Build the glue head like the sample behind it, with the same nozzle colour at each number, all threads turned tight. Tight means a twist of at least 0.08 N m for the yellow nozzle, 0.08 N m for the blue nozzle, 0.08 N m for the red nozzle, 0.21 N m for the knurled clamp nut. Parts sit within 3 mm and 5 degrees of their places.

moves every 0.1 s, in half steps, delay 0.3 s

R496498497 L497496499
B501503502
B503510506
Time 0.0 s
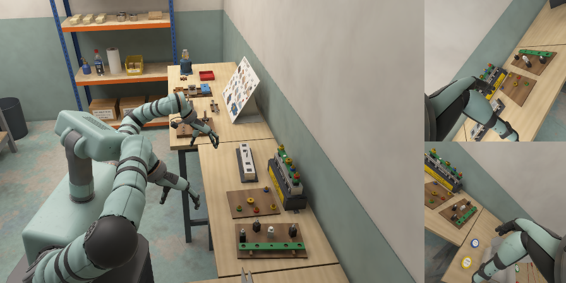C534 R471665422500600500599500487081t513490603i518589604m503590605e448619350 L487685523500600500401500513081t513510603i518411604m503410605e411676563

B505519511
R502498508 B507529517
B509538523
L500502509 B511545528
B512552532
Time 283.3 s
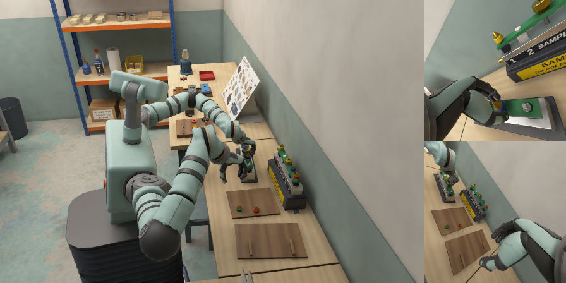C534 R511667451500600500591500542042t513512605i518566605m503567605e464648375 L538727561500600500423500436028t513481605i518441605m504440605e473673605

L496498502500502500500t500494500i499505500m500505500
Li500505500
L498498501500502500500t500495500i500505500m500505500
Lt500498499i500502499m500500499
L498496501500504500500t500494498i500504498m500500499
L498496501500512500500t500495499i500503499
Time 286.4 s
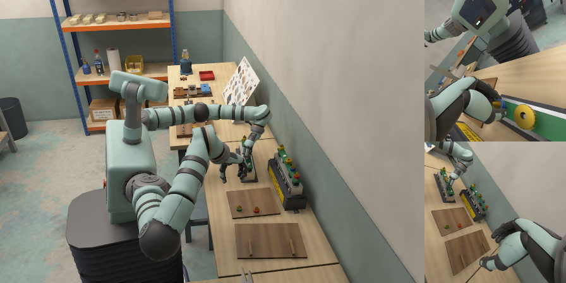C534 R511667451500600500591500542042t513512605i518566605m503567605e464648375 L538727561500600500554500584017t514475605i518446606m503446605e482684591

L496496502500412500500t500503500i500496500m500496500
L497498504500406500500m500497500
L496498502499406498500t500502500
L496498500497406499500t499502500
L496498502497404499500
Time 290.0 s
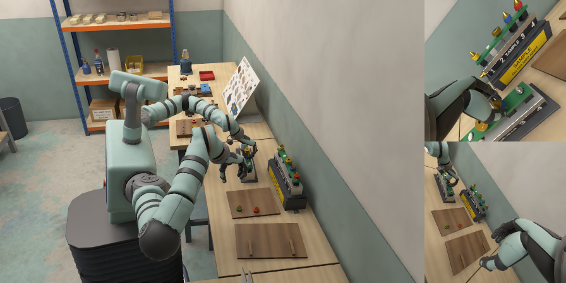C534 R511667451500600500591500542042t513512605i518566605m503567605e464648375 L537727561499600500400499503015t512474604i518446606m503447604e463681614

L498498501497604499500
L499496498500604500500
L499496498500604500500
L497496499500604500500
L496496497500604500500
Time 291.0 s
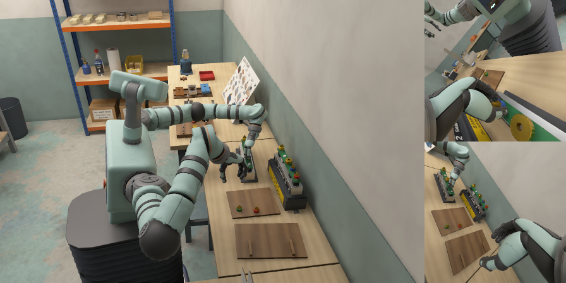C534 R511667451500600500591500542042t513512605i518566605m503567605e464648375 L537727561500600499541501591014t518474605i518447605m503447605e477687598

L498496501502500499500
hold
L497498499500500500500t490491497
hold
hold
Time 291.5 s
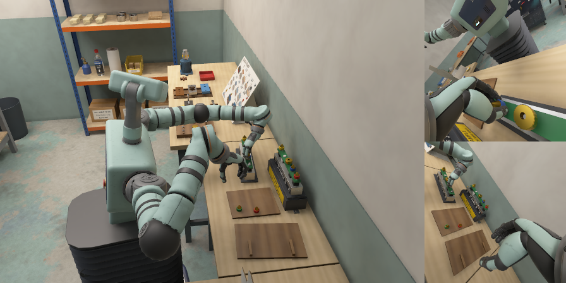C534 R511667451500600500591500542042t513512605i518566605m503567605e464648375 L537727561500600499556501583014t518473604i517446605m503447604e482685590

hold
L501496497502496499500t494492498i500507498m501502499
L501496497502490499500t497497499i500503499m500501500
L501496497503472501500t500501500i500499500m500499500
L501496497503454501500
L499496498502446499500t499502500i500498500m500498500
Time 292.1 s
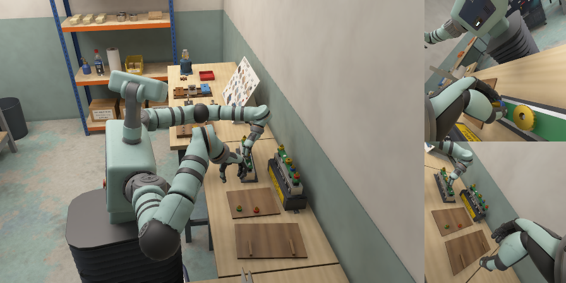C534 R511667451500600500591500542042t513512605i518566605m503567605e464648375 L537727561500600499556501583014t517473604i518447605m503447604e482685591

L498496501500444500500t499502500i500498500m500497500
L496496502500444500500t499503500i500496500m500496500
L496498500499446498500t499503500
L496496500499452498500t499502500i500497500
L498496501498458501500t497502500m500498501
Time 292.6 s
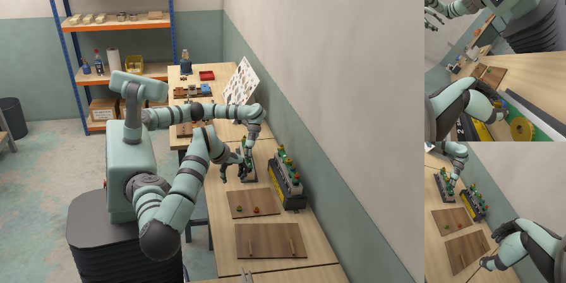C534 R511667451500600500591500542042t513512605i518566605m503567605e464648375 L538727561500600500519500598020t518477604i518444605m503445604e475688601

L498498501498472501500t496502500
L497498499499484498500
hold
Lt499501500
hold
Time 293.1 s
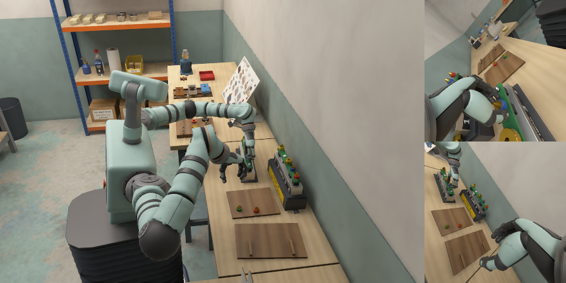C534 R511667451500600500591500542042t513512605i518566605m503567605e464648375 L538727561500600500477500597027t515480604i518440605m503441605e467689609

Lm500499500
Lt499498500i500503500m500503500
Lt499496500i500506500m500505500
hold
L498498501500502500500t500496500i500506500m500505500
Lt500496500i500506500m500505500
L498496501500502500500t500501500i500501500m500505500
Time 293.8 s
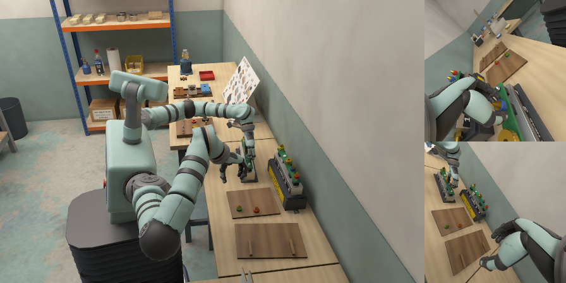C534 R511667451500600500591500542042t513512605i518566605m503567605e464648375 L538727561500600500474500597024t513480604i518443606m503443605e466690610

L496496502500504500500m500505500
L496498502500512500500
L498498501500522500500t501489497i499510497m501503498
L496498502500540500500t502480495i499516495m501505497
L496496502500556500500t502480494i499516495m501505497
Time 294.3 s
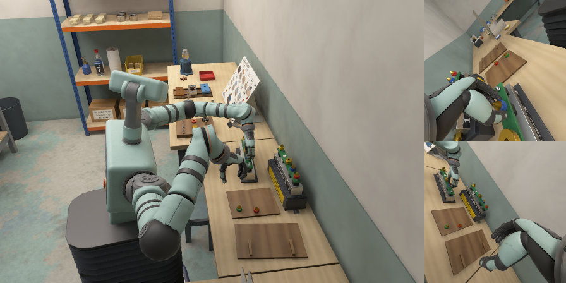C534 R511667451500600500591500542042t513512605i518566605m503567605e464648375 L538727561500600500477500597018t513478604i518446606m503449606e467690610

L496496502500564500500t501481494i499517494m500506497
L496496500502566499500t499481493i499519493
L496496500502564499500t498479492i499520492m501507497
L496496500502560499500t497476490i498521491m501507497
L494496501502538499500
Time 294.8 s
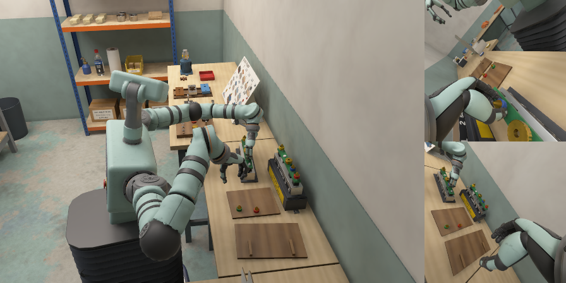C534 R511667451500600500591500542042t513512605i518566605m503567605e464648375 L538727561500600499518501598013t516475604i518447606m503451605e475689601

Lt493477490m501505497
L495496503500502500500
hold
Lt491478490
L496496500500500500500
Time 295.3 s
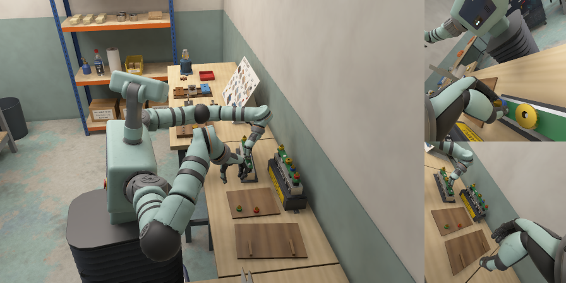C534 R511667450500600500591500542042t513512605i518566605m503567605e464648375 L538727561500600500556500583011t520474604i514447606m502453604e482686590

Lt489478491i502522491
hold
Lt488477491
Lt489480492m502504498
Lt495492498i502508498m501502500
L495496503t500500499i499500500m500499500
L495494503502498499500t500501500i499499500
L494492501t499502500i498498500m500498500
L493482490t499502500m500497500
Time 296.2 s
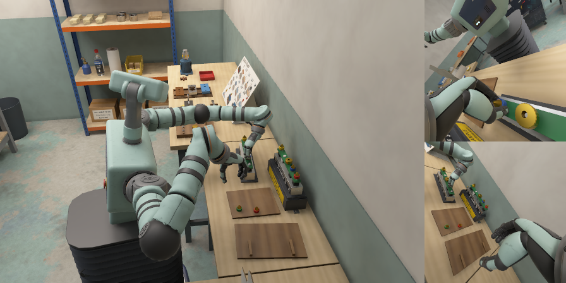C534 R511667451500600500591500542042t513512605i518566605m503567605e464648375 L538727561500600499556501583012t519474604i515446606m502453605e482685590

L494472474t499504499i499496499m500494499
L498478444500498500500t496508500i502493499m500487500
L501490411501492502500t493507500i503494500m501489501
L501500394498488501500t492502500i503497500m501492501
L501508394498486501500t496499500i503500500
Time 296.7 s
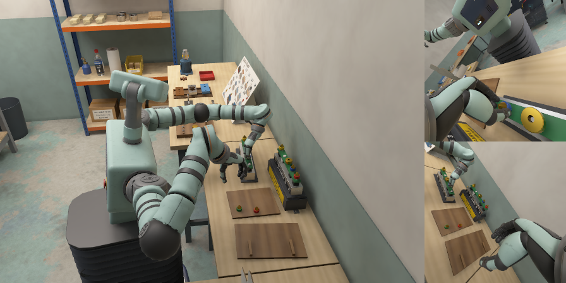C534 R511667451500600500591500542042t513512605i518566605m503567605e464648375 L538724559501600500555500583021t520480604i513443606m502450604e482684590

L500510396500486500500t499497500m501499500
L501510398499486498500
L498512397497486499500
L500514396499486498500
L500514396499486498500
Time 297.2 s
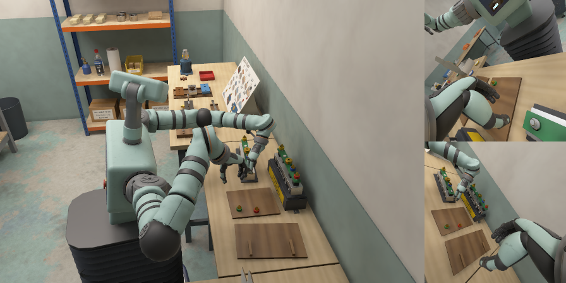C534 R511667450500600500591500542042t513512605i518566605m503567605e464648375 L539725531499600501546500589035t513486604i517438606m503438605e486687579

L501514398499486498500
L500516414499488498500
L498518435497492499500
L498518463
L499518489499498498500e500502485
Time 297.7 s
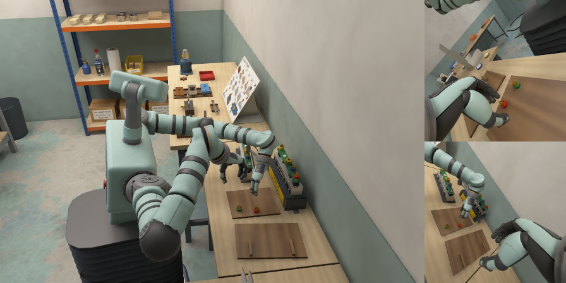C534 R511667450500600500591500542042t513512605i518566605m503567605e464648375 L540729503499600501535500594033t513484604i518438606m503438605e489689562

L498514501
L497504504
L496500502
L496498502
hold
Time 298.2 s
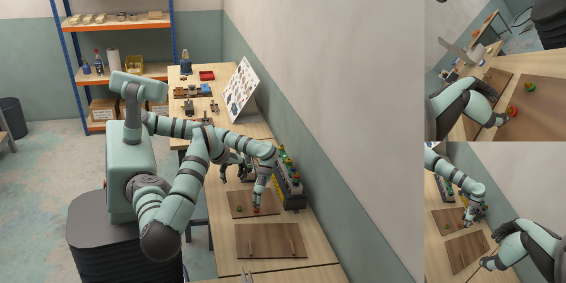C534 R511667451500600500591500542042t513512605i518566605m503567605e464648375 L540735493500600500531500595033t513484604i518438606m503438605e489690555

hold
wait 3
L495496504
hold
hold
hold
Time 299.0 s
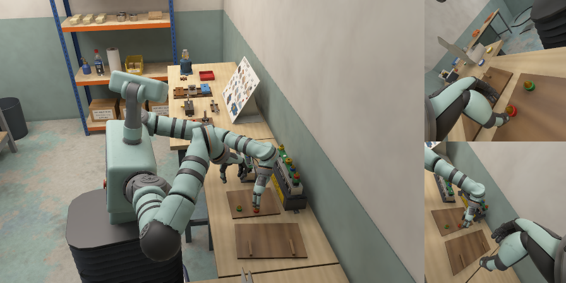C534 R511667450500600500591500542042t513512605i518566605m503567605e464648375 L540735493500600500531500595033t513484604i518438606m503438605e489691555

L496516500
L496536500
L496540502
L498534501
L496520502
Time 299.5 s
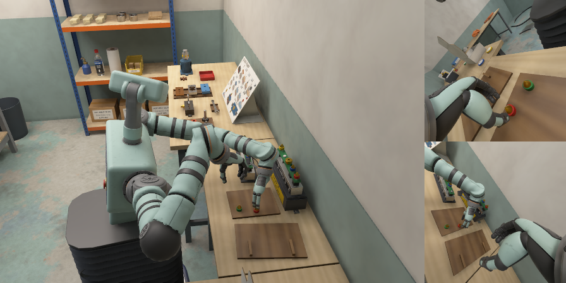C534 R511667450500600500591500542042t513512605i518566605m503567605e464648375 L540737494500600500531500595033t513484604i518438606m503438605e489692555

L496506502
L496500502
hold
hold
Lt500498500i500503500m500503500
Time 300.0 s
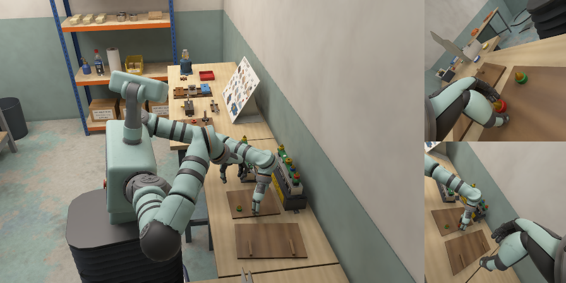C534 R511667450500600500591500542042t513512605i518566605m503567605e464648375 L540745494500600500531500595033t513484604i518438606m503438605e488696553

Lt500492500i500506500m500505500
Lt500490500m500505500
Lt500496500i500506500m500505500
Lt500497500i500505500m500505500
Lt500501500i500502500m500500499
Lt500495499i500503499m500500499
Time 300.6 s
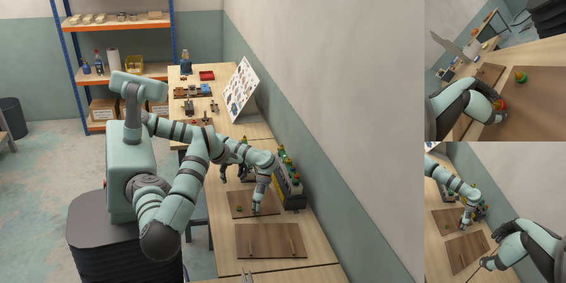C534 R511667450500600500591500542042t513512605i518566605m503567605e464648375 L540745494500600500531500595021t513476604i518443606m503443605e488696553

Lt501491497i500504498m500500499
L496494502
L496480511500494500500t501492498i500506498m500502500
L497464521500482500500
L496462535500458500500t500494499i499507498
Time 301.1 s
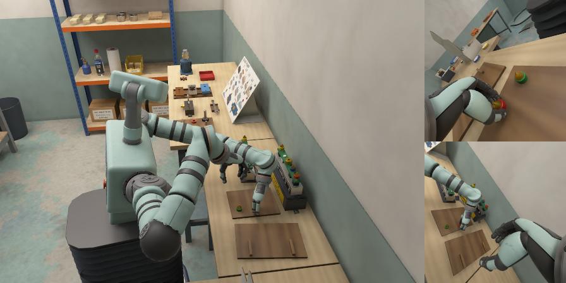C534 R511667450500600500591500542042t513512605i518566605m503567605e464648375 L540745494500600500531500595017t513475604i518445605m503445604e488696553

L494466545500436500500
L494468549498426501500e483484605
L494470549498424501500
L493472547500424500500
L493474547498424501500
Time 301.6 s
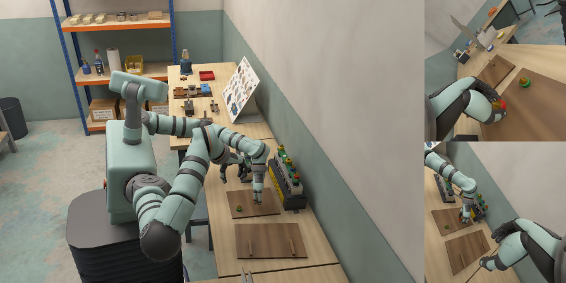C534 R511667451500600500591500542042t513512605i518566605m503567605e464648375 L540737502500600501493499600017t513475604i517445605m503446605e487695571

L496474548498424501500
L497474550499424503500
L497474550501422502500
L495474551500422500500
L495474551500422500500
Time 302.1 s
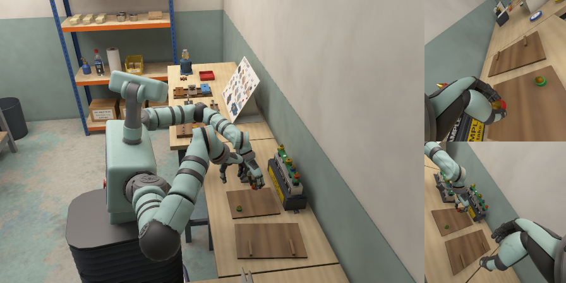C534 R511667450500600500591500542042t513512605i518566605m503567605e464648375 L539731515500600500429500570017t512475604i517445605m503446605e481685592

L498474552501422502500
L497474550501422502500
L497474550500422500500t502493498i500506499
L497476550500422500500
L496476553501420502500
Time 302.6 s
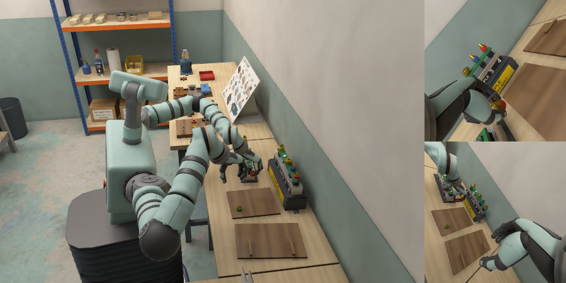C534 R511667451500600500591500542042t513512605i518566605m503567605e464648375 L538724529500600500400500504017t512475604i517445605m503446605e479674596

L495476551504422503500
L497476550503424501500
L496484544501438502500
L495492537501456502500
L497504521501478502500
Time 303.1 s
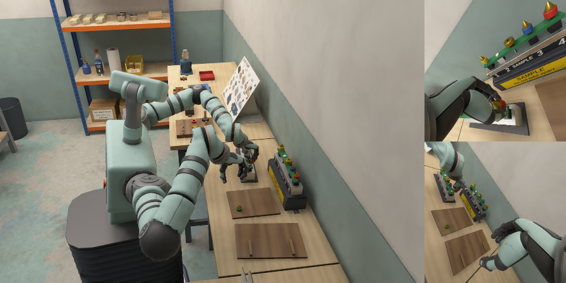C534 R511667451500600500591500542042t513512605i518566605m503567605e464648375 L538718543500600500423500436017t514474604i518445606m503446605e481662592

L497514508t500495499
L496512502500498500500t500496500i500505499
L497504499
L497500499t500495499i500504499
hold
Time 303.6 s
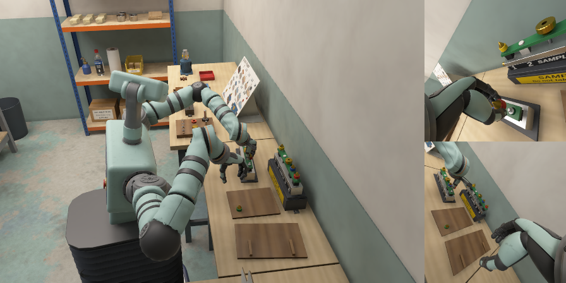C534 R511667451500600500591500542042t513512605i518566605m503567605e464648375 L538719549500600500444500417017t513475604i518445606m503446605e481657589

hold
hold
L498504501
L497512499
L497512499
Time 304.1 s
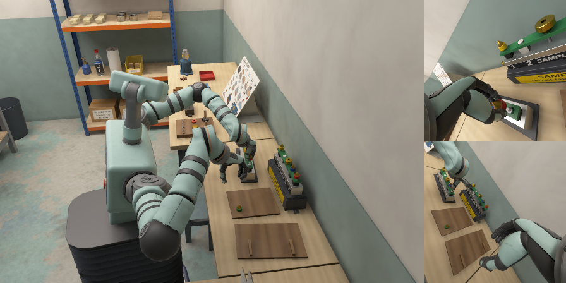C534 R511667450500600500591500542042t513512605i518566605m503567605e464648375 L538720549500600500444500417017t513475605i518445606m503446605e481658588

L496508502
L496504502
L496502502
hold
hold
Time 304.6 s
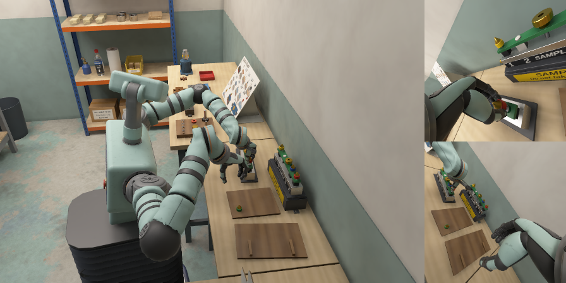C534 R511667450500600500591500542042t513512605i518566605m503567605e464648375 L538723549500600500444500417017t513475605i518445606m503446605e482659588

L498498501
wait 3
L497498504
L499500503
L498502501
L500500500
L498500501
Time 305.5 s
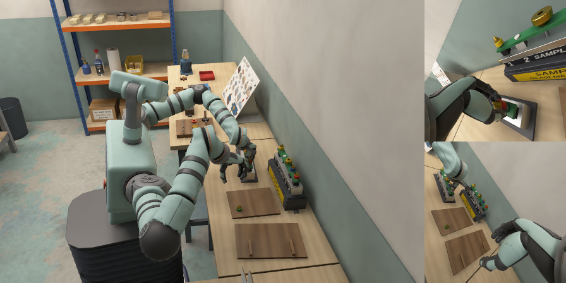C534 R511667450500600500591500542042t513512605i518566605m503567605e464648375 L538724549500600500444500417017t513475605i518445606m503446605e482660588

L496500500t502494498
Lt502493498i499505498
L496502502i499506498m500502499
Li499507498
L497500504
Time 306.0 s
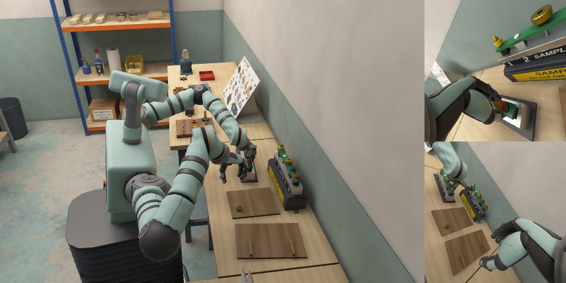C534 R511667450500600500591500542042t513512605i518566605m503567605e464648375 L538724549500600500444500417017t513475604i518445606m503446605e482660588

hold
L499502503
hold
L498504501
hold
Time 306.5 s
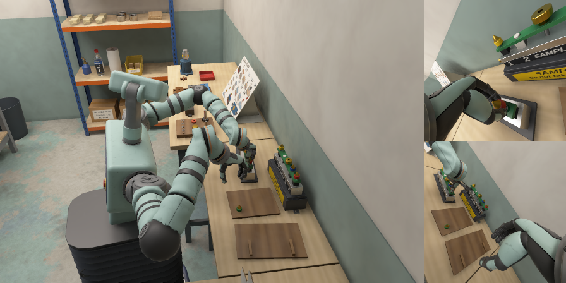C534 R511667450500600500591500542042t513512605i518566605m503567605e464648375 L538725549500600500444500417016t513475604i517445605m503447604e482660588

hold
hold
hold
L500502500
L499502498
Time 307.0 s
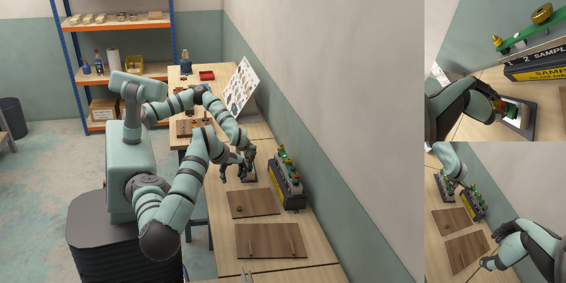C534 R511667451500600500591500542042t513512605i518566605m503567605e464648375 L538725549500600500444500417016t513475604i517446605m503447604e482661588

L497500499
L496500500
L494498501t500495499i500503499m500499500
L494496501
L493494503
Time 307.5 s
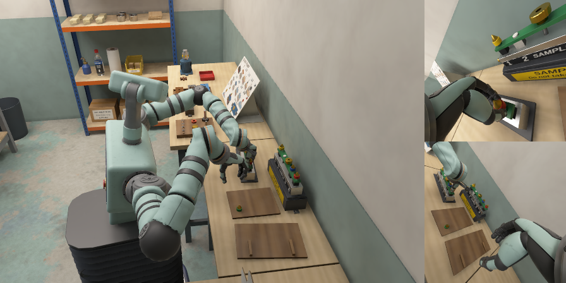C534 R511667450500600500591500542042t513512605i518566605m503567605e464648375 L538726549500600500444500417016t513475604i517446605m503447604e483661588

L494494505i500505499m500501500
L496496506t500494499i500506499
L499496507t500493498
L501496506
L502496504t499491497m500501500
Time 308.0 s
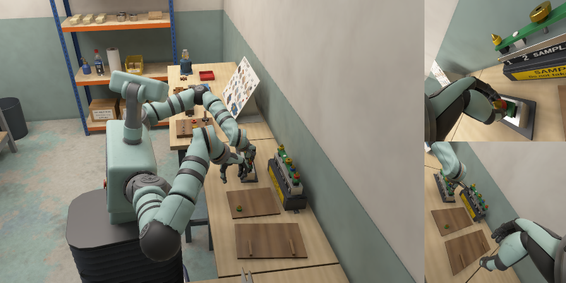C534 R511667450500600500591500542042t513512605i518566605m503567605e464648375 L538726549500600500444500417017t514475604i517445605m503446604e482661588

hold
L499496503
L498496501
Li500505499
Lt501491498
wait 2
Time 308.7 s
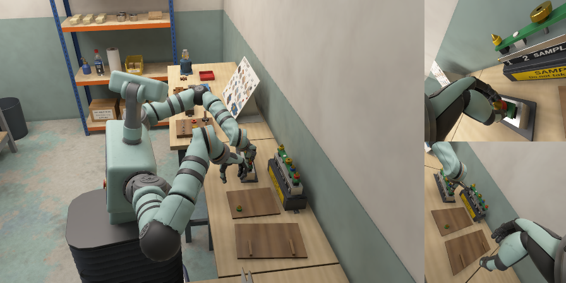C534 R511667450500600500591500542042t513512605i518566605m503567605e464648375 L538726549500600500444500417016t513476604i518446605m503447604e482661588

L496500502
L496502502500508500500
L498502501500542500500t501492498i500504498
L497500504500578500500i499505498
L497500504500596500500t501492498
L497500504498600501500
L497500504497600499500i500506499
